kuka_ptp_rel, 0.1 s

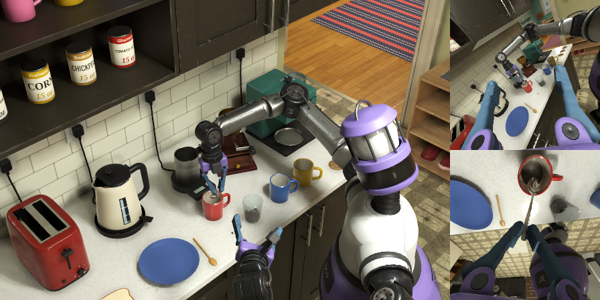R joints 117 49 -115 89 118 -87 -76, 509 -297 188, -11 14 -98, -93 -37 5, 7. L joints 51 32 -17 120 -64 67 -38, 381 78 397, -7 -100 -7, -95 8 -29, 100. Torso joints 283. Camera 407 1140 1488, 4 -78 -62, -100 -4 -2

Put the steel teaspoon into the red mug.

R: PTP_REL {A1 -0.55, A2 0.26, A3 -1.47, A4 -0.29, A5 0.39, A6 1.72, A7 -1.31}
R: GRIP(0.0)
L: PTP_REL {A1 0.07, A2 -0.02, A3 -0.03, A4 -0.03, A5 -0.01, A6 0.00, A7 0.04}
